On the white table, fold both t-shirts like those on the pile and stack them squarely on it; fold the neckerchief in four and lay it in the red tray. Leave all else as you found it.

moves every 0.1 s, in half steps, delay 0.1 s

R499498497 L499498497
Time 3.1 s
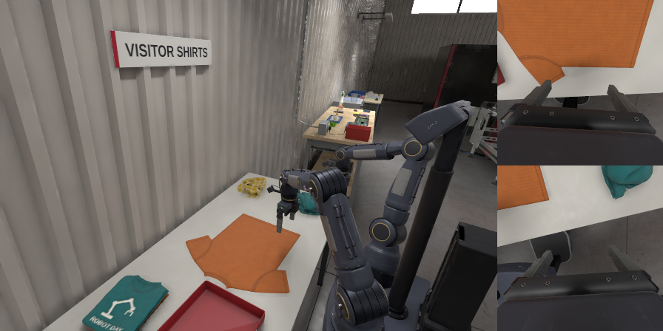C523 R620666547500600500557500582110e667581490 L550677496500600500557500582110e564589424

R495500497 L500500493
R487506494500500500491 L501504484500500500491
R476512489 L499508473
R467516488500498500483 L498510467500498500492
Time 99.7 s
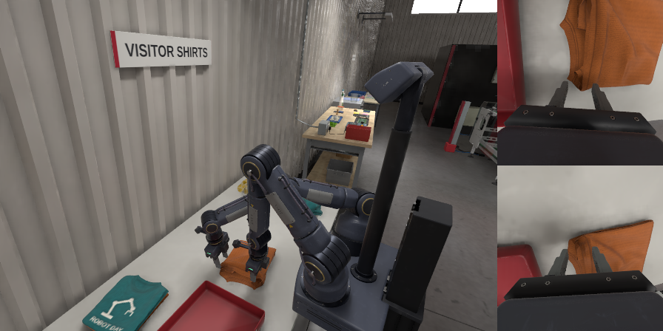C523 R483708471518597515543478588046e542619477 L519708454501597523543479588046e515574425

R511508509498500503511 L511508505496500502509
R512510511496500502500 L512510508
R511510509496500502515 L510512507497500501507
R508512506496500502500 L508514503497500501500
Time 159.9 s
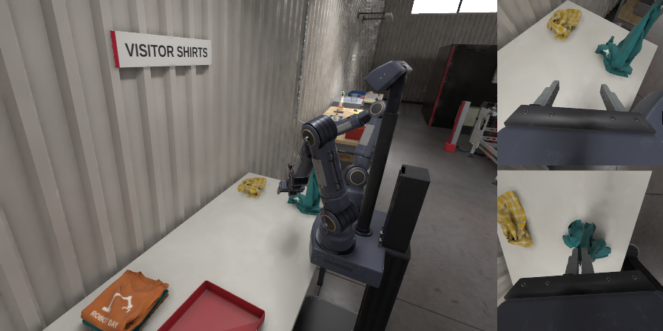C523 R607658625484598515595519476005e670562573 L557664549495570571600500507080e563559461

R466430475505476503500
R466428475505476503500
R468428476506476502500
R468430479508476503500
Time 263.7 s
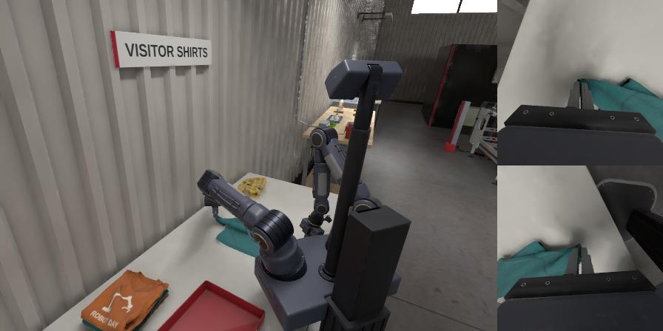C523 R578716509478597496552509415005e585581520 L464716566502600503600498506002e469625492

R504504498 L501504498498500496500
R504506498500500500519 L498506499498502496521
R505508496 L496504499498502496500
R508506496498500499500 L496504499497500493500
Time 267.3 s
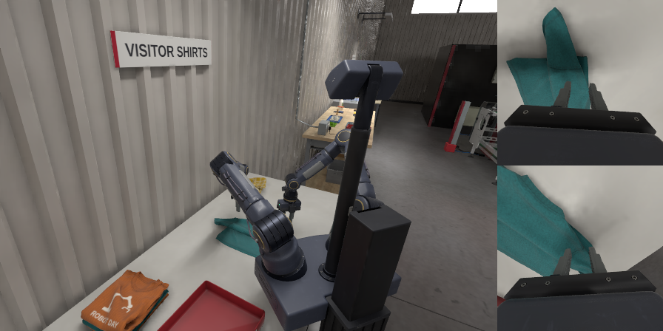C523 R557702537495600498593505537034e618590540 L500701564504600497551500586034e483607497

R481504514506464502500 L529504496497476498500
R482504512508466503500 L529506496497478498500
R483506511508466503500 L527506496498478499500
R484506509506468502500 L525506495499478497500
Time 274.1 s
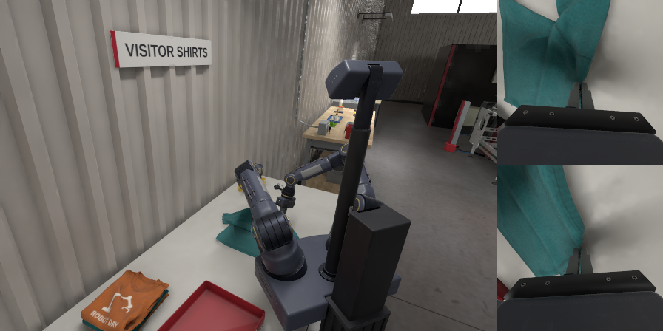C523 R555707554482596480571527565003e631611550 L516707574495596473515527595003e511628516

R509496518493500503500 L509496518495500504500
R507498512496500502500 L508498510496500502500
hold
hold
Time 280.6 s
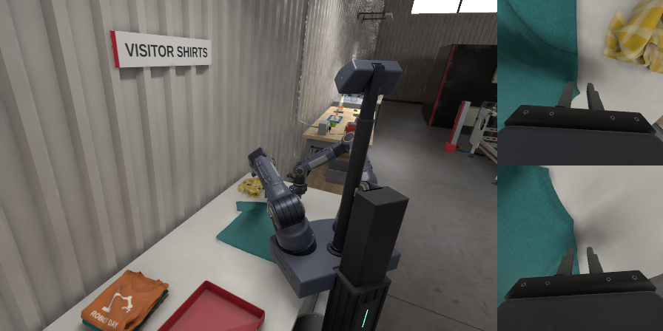C523 R582709598500600500579500561026e640603578 L538709619501599511513489599026e520617544

hold
hold
hold
R502496497500504500500 L499496494
R502494494500508500500 L499492490
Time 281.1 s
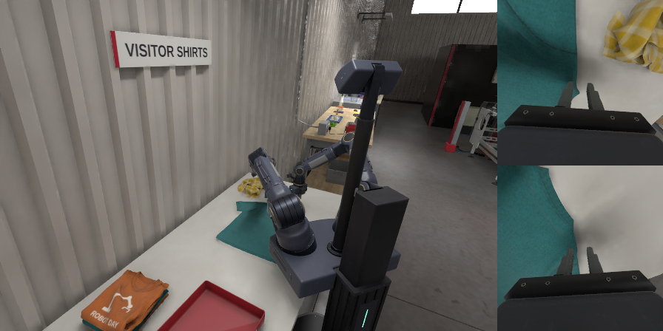C523 R582709598500600500580500560026e641602578 L538709619501599511513489599026e520617544

R503490492500512500500 L497490486
R504488491500514500500 L497488483
R505484489500518500500 L494484479e482488491
R506480487500522500500 L494482477
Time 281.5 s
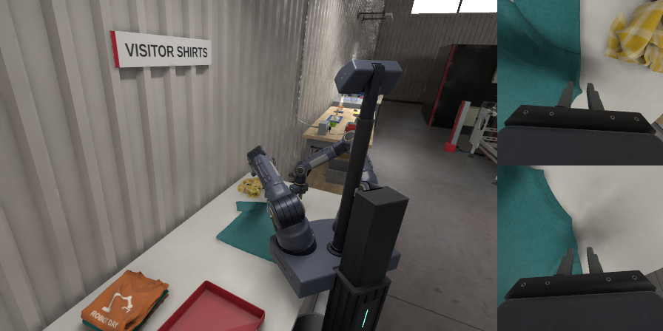C523 R583706596500600500587500550026e641600577 L537706616501599511513489599026e518614542

R507478486500526500500 L493480471
R508478484500528500500 L494478469
R508480484500530500500 L492478468
R508482481500530500506e508484491 L493482467500500500506
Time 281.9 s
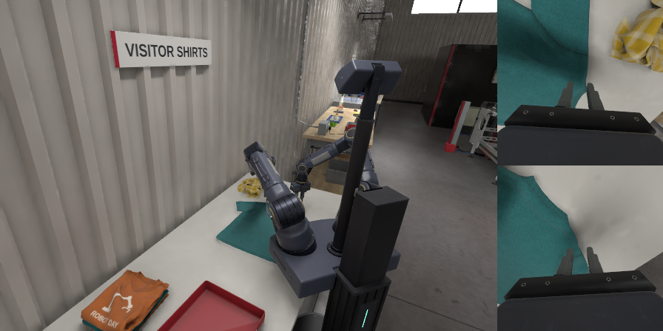C523 R584703593500600500595500532026e642594574 L536703610501599511513489599026e514607538

R508486481500530500500 L493486467
R509490482500530500500 L493490467
R509494482500530500500 L492494466498498499500
R511496481500530500500 L492496466498494499500
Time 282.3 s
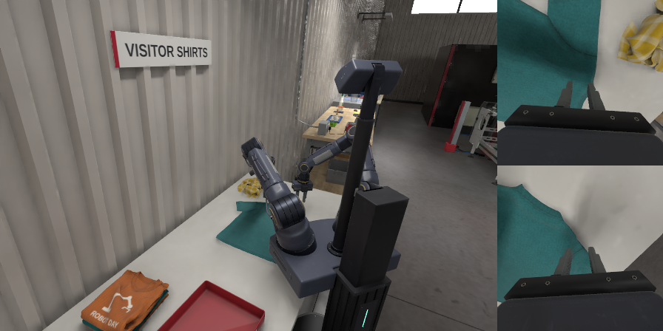C523 R586701590500600500599500511032e643591572 L534701604501599511512489599032e511601534

R511498481500530500500 L492496466497492501500
R510498478500532500500 L493496464497492501500
R509496479500532500500 L494498465498492499500
R511496481500530500500 L493498467498492499500
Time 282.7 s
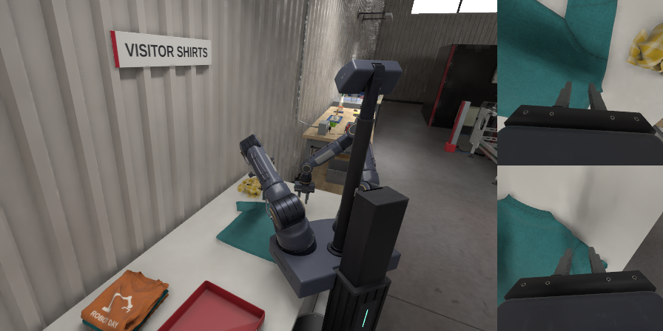C523 R588700586500600500599500487032e642587569 L532700597501600510506490599032e509597530

R511498481500530500500 L492498466497492501500
R511498481500530500500 L493496464497492501500
R509498479500530500500 L493498464498492499500
R510498478500530500500e501492491 L493498464498492499500
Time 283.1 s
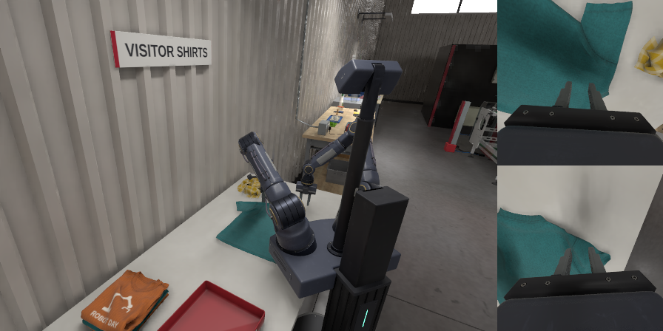C523 R590700582500600500594500465032e641584566 L531700590501600508500492600032e508593527

R510496478500530500500 L493498464498492499500
R511496481500530500500 L493496464497492501500
R512498479500530500500 L493498464497492501500
R512498479500530500500 L493498467500492500500e490488486
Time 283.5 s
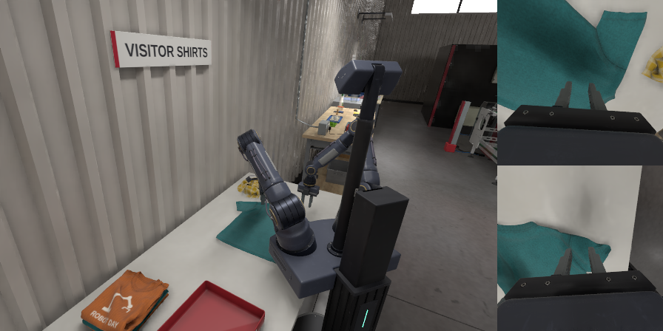C523 R592700578500600500584500445032e641581564 L529700582500600507494493600032e507590523

R510498478500530500500 L493498464498492499500e488490485
R509498479500530500500 L493498464497492501500e493488486
R512498479500530500500 L494498465497492501500
R512498479500530500500 L494498465498492499500
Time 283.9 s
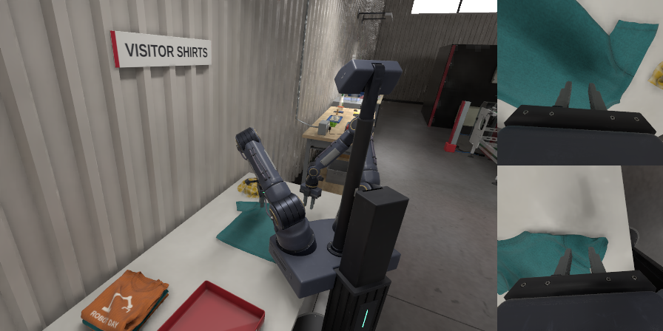C523 R594700574500600500569500428032e640578561 L528700575500600506488494599032e505587520

R511498476500530500500 L494498462498492499500
R511498476500530500500 L494498462497492501500
R512498479500530500500 L493498464497492501500
R512498479500532500500 L494498462498492499500
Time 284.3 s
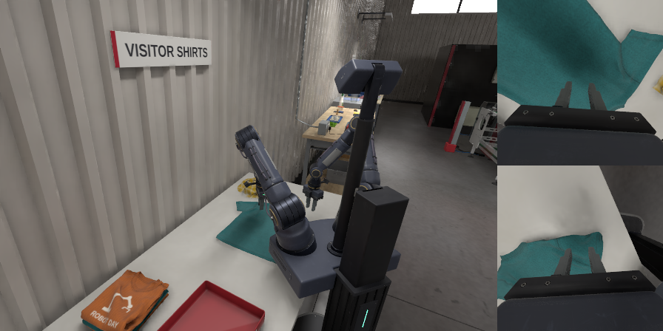C523 R597699569500600500552500414032e639575558 L526700568500600504482496598032e505583516

R511500476500532500500e498492489 L492498461500492500500
R511500476500530500500e498494492 L494500462499492502500
R513498477500530500500 L494498462497492501500
R513498477500530500500 L494498462498492499500
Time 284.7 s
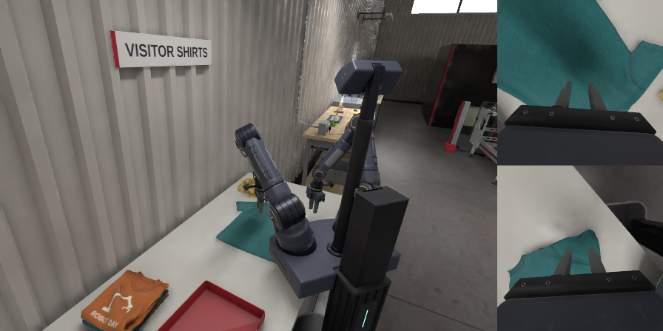C523 R599699565500600500530500405032e638573555 L525700560500600503477497597032e505580512

R512500474500530500500 L492500461498492499500
R511498476500530500500 L494500462497492501500
R511498476500528500500e478484478 L494498465497492501500
R511498476500528500500e470482473 L494498465498492499500
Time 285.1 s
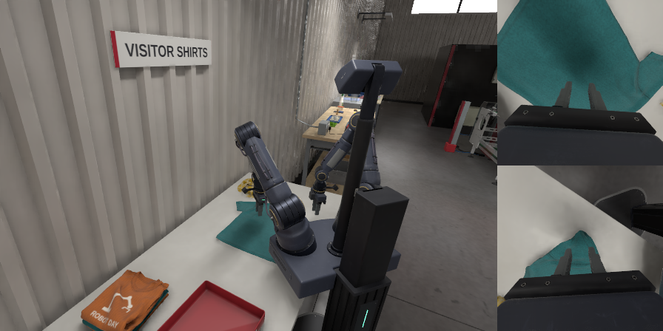C523 R602699560500600500508500400032e635570552 L523700552500600502471498596032e505578509

R510498478500526500500e472486477 L494500465498494499500
R511500481500524500500e476488479 L495498468499494502500
R509500482500520500500e479492481 L496498473499494502500
R507500486500516500500e486494486 L497498479
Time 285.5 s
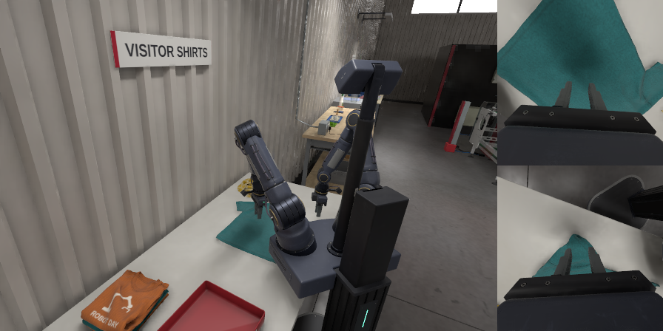C523 R603699556499600500491500400032e630567547 L522700546500600501466499594032e505576506

R507498490500512500500e488496489 L497500483498496499500
R506498492500510500500 L499500487
hold
hold
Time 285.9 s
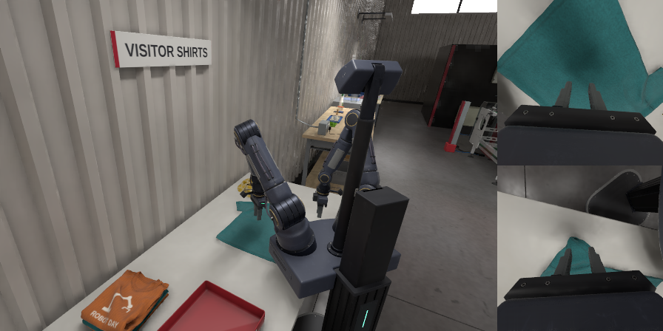C523 R604699554499600500484500401032e628566545 L521700544500600500465500594032e504575504

L501498498
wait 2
B499497506
B497491517
B494484529
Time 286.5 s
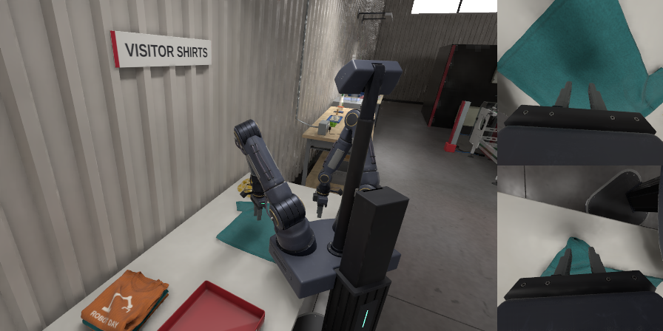C523 R604699554500600500485500401032e628566545 L521700543500600500464500593032e505575502

B492477541
B491472551
B489467562
B488464567
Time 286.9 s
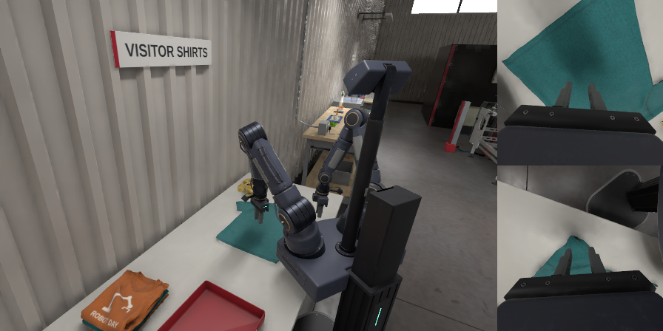C523 R604699555499600500498500400032e629566550 L523700533500600500452500588032e514575489

B488460573
B487457578
B487456580
B487458578
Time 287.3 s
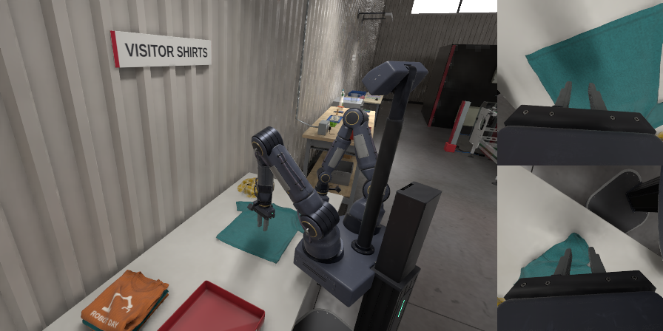C523 R603699557500600500520500402032e628566557 L529700517500600500434500575032e530575472

B487459576
B488462569
B489466563
B490470555
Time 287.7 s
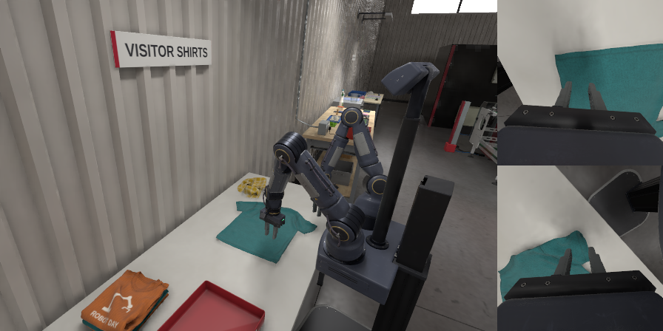C523 R602699558500600499541500409032e626567563 L538700503500600500419500559032e547575460

B491475547
B494482535
B496488522
B498495510
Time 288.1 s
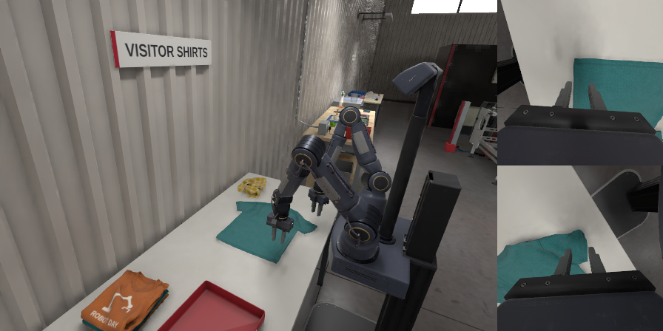C523 R601699558500600499552500415032e625567566 L545699496500600500412500548032e558575455

hold
hold
hold
hold
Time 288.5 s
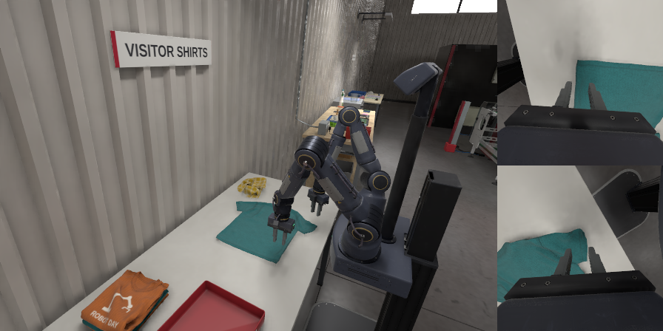C523 R600699558500600499553500415032e625566566 L545700495500600500412500547032e558575455

R503504499 L501504498
R504510498500498500500 L501510496
R505516496500496500500e476510486 L499516494
R505522496500496500500e467512481 L498520492
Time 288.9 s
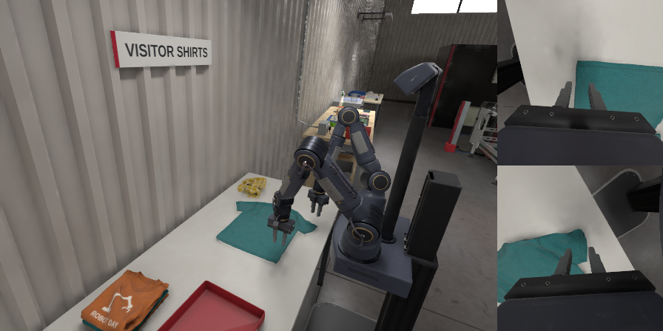C523 R601701558500600499553500415032e622568565 L545701495500600500412500547032e557576456

R507526497500494500500e461516479 L497524491
R506530499500494500500e457520478 L497528491
R506530499502494501500 L496530492
R507530497502494501500 L497530491
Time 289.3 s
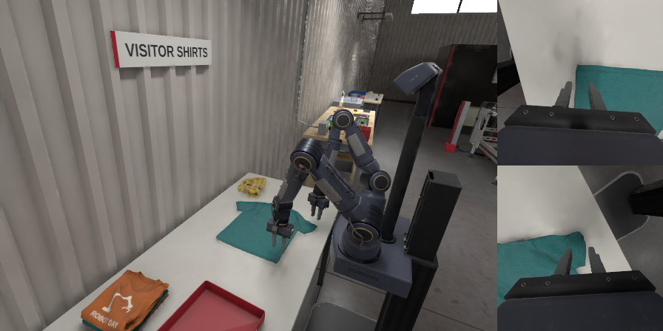C523 R602707557500600499557499418032e613572560 L544707493500600500412500547032e554580458

R505528496500492500500 L498528492
R504528498500494500500 L501528496500500500496
R503528499500496500500 L501526498
R503526499500496500500 L501526498
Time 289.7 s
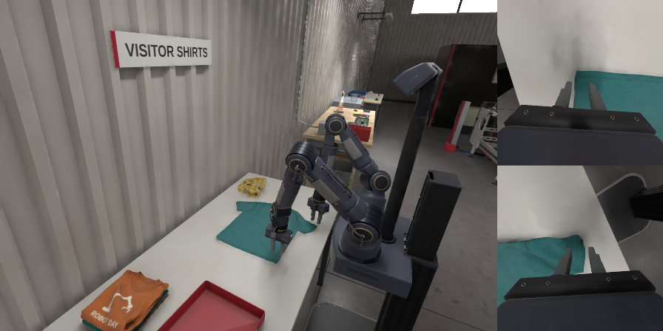C523 R602713557500600500560500420032e605577558 L543713492500600500412500547032e551583462

R503526499 L502524497
R503524499 L501524498
R503520499 L501520498
R503516499 L500516500
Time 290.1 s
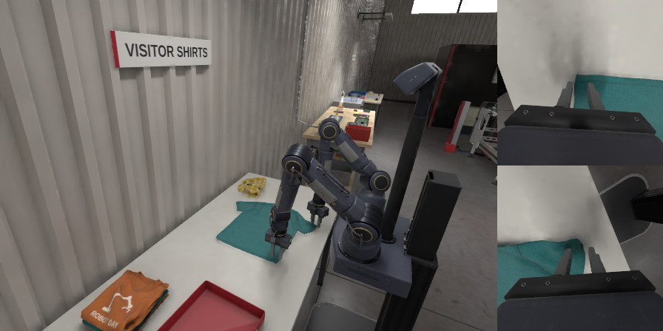C523 R602719557500600500562500421032e600582556 L543719491500600500412500547028e549587466

R502512501 L503512499
R500508500 L503508499
R501504498
hold
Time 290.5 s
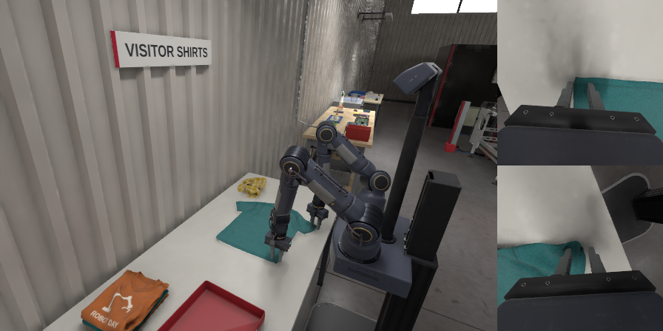C523 R602721557500600500562500421032e598585556 L543721491500600500412500547028e548588468

hold
hold
R502500501 L502500501
L502502501
R502502501 L503504499
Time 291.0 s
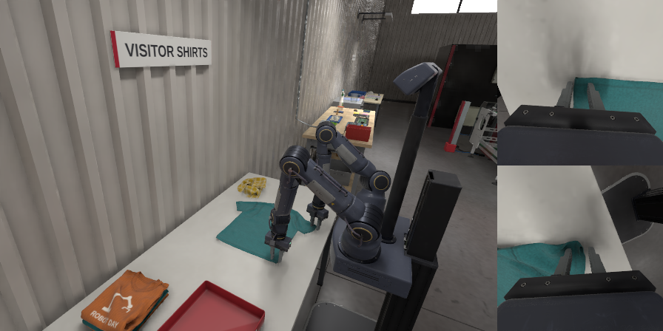C523 R602722557500600500562500421032e598585556 L543722492500600500412500547028e548588468

R503504499 L501504498
hold
R501502498 L501502498
R500502500502500501495 L503504499
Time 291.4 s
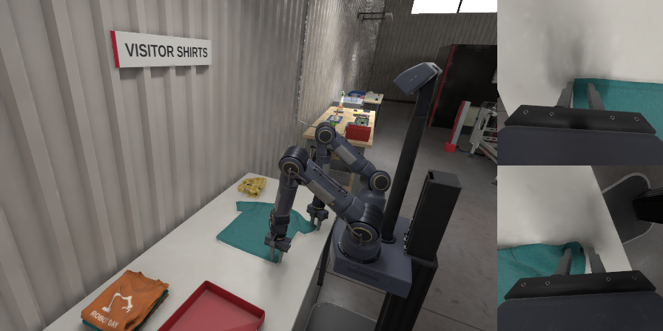C523 R602722557500600500562500421032e597586555 L543722491500600500412500547028e547589468

R499504502 L502504501
R498502503500500500490 L500502500499500502495
R499500504 L499504502
R499500504500500500495 L498502503500500500490
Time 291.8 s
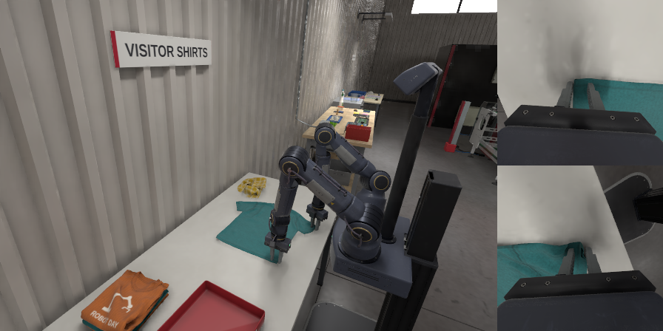C523 R602723557500600500562500421022e596586556 L543723491500600500412500547027e548589470

R498502503 L496502502
R498502503500500500496 L497502501500498500494
R499502504 L496502502
R499502504500500500496 L496504502500500500497
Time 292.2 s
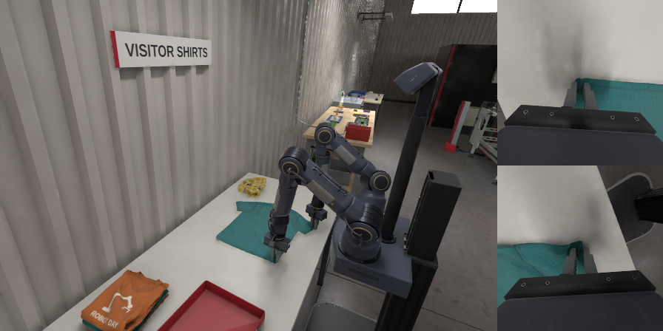C523 R601723558500600500562500421013e597586557 L542723492499600500412500547012e547590469

R497502505 L496504502
R497502505500500500495 L496502502500500500495
R497502505 L495502504
R498502503 L496502502
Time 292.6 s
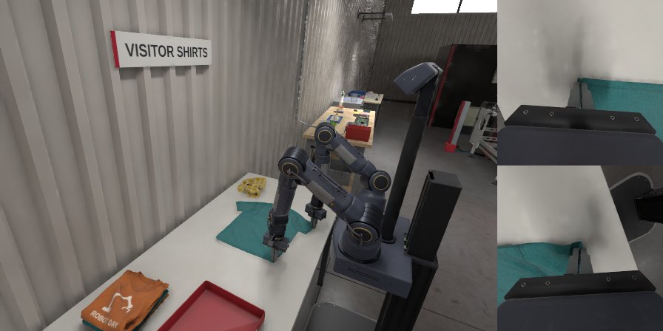C523 R601723559500600500562500421003e597586558 L541723493499600500412500547002e547590469

hold
hold
R502504501 L500504500500500500490
hold
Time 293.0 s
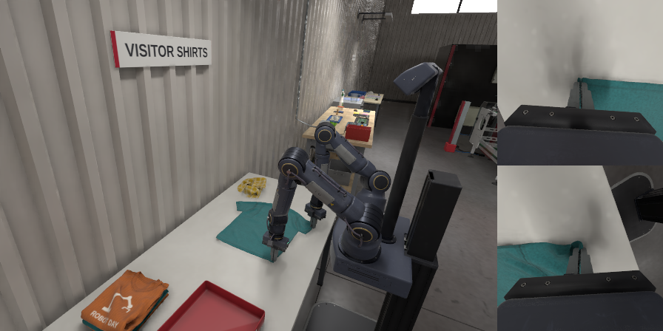C523 R600723560500600500562500421003e597586558 L540723493500600500412500547002e547590468

hold
R499498502 L500502500
R499494502 L500498500
R496488502502498501500 L500496500502500501500
R496480502 L500494500
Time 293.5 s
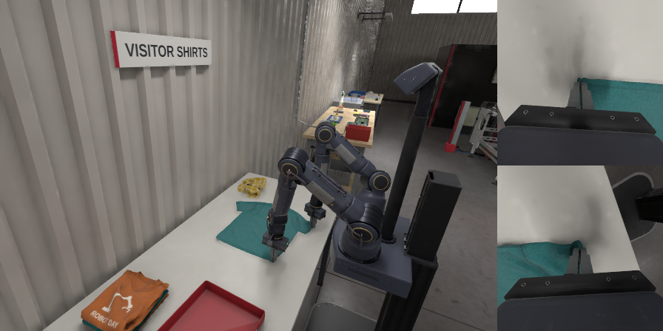C523 R600722560500600500562500421003e598585558 L540723493500600500412500547002e547590468

R493474503501496503500 L499490502502500504500
R492470504502496504500 L499486502
R490466508503494502500 L499484502501500503500
R486464507503494502500 L497486501502500504500
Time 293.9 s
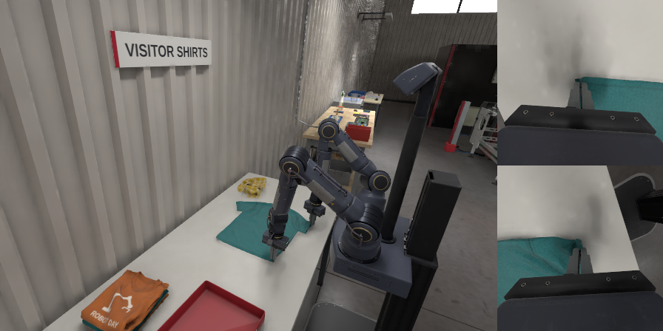C523 R598716561498600502564503424003e604579559 L540720493498600501412498547002e548588468

R483466511503494502500e532472499 L496486502
R483466511503494502500e530474498 L496484502502500504500
R482466509503494502500e529476500 L494486501502498504500
R482468509502494504500 L496486502502500504500
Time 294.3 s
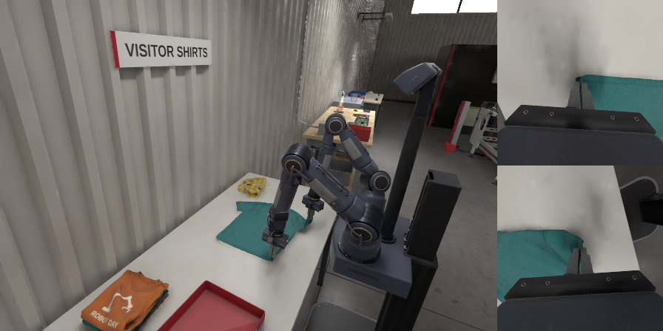C523 R594709563496600504567505426003e611573559 L539718494495600503412495547002e550585467

R482472509502496504500 L496488502502500504500
R481472511503494502500 L493490503
R479472513501492498500 L493490503500500500500
R478474512498488496500 L493490503498500496500
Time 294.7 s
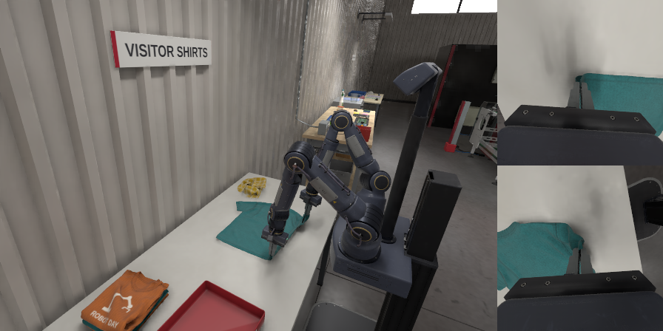C523 R590703565495600506570508430003e617569561 L537715494493600504412492547002e551584466

R477474513494486494500 L492490504496500492500
R474474514494486491500 L492490504494500491500
R473474516492486490500 L491492503495500489500
R473474516492486490500 L491492503495500489500
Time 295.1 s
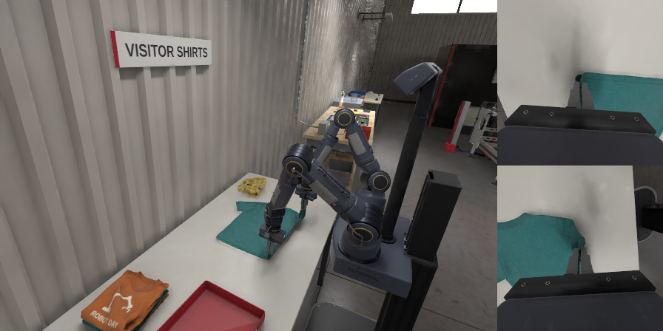C523 R584698568500600502577501436003e621569568 L535714495499600500412499547002e549586461

R470476516493486493500 L489492505497500491500
R470480516493486493500 L489492505496500492500
R471484514494486491500 L489494505494500491500
R472486517494486491500 L488496507495500489500
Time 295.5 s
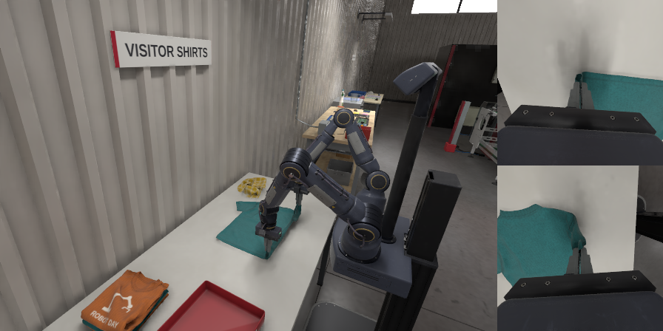C523 R578693572506600496583493445003e620572573 L532712496506600497412506547002e546588459

R471490514494486491500 L489498505495500489500
R471494514494486491500 L491498503495500489500
R473498516494486487500 L491498503493500488500
R472502517494486484500 L489498505491500484500
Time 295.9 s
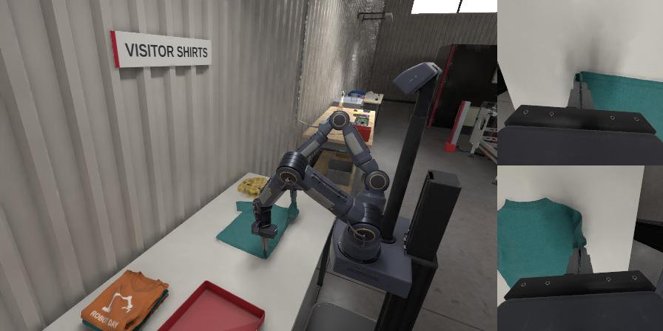C523 R571691575514599493588485454003e616577576 L530712497514599493413515546002e543592459

R470506516494486484500 L491500506491500484500e478536507
R473510516494486484500 L491502506491500484500
R473512516495486482500e455554513 L491502506491500484500
R471514514495486482500e455558511 L489502505491500484500
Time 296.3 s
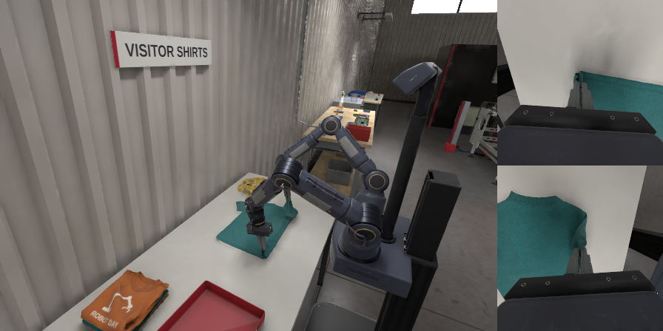C523 R564693579527596490589471465003e606586579 L528712499525596486415529545002e540600461

R473516516494486484500 L489504505491500484500
R473520516494486484500 L492504504492500483500
R477522513496488485500 L494504506493500486500
R478520512496490488500 L494504506493500488500
